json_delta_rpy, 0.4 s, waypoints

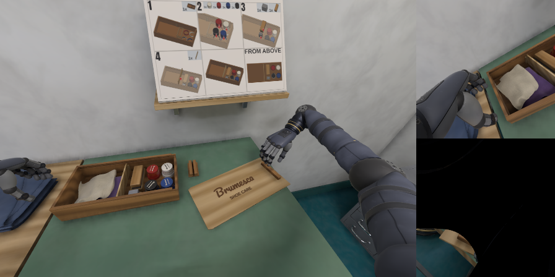R 532 -374 863, -14 19 -97, -27 94 22, 55, tips 15 12 124, 21 82 126, 4 82 125, -13 82 121, -27 84 109. L 513 411 937, 4 -19 -98, -100 0 -4, 60, tips 15 -9 124, 21 -84 125, 4 -85 125, -12 -85 121, -28 -87 109. Base. Head -11 37. Camera 136 -17 1322, 78 -16 -60, -20 -98 0

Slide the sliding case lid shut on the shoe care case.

{"right": {"position": {"x": 1.1, "y": -2.1, "z": -47.1}, "rotation": {"roll": -0.9, "pitch": -0.1, "yaw": 0.8}, "thumb": {"thumb_x": 0.1, "thumb_y": 0.7, "thumb_z": 0.0}, "index": {"index_x": 0.0, "index_y": -0.7, "index_z": 0.0}, "middle": {"middle_x": 0.0, "middle_y": 0.2, "middle_z": 0.0}, "ring": {"ring_x": 0.0, "ring_y": -0.4, "ring_z": -0.2}, "little": {"little_x": 0.5, "little_y": -0.9, "little_z": 0.1}}, "left": {"position": {"x": -0.2, "y": -0.2, "z": 0.1}, "thumb": {"thumb_x": 0.0, "thumb_y": -0.5, "thumb_z": 0.0}, "index": {"index_x": 0.0, "index_y": 0.6, "index_z": 0.0}, "middle": {"middle_x": 0.0, "middle_y": 0.6, "middle_z": 0.0}, "ring": {"ring_x": 0.0, "ring_y": 0.6, "ring_z": 0.0}}}
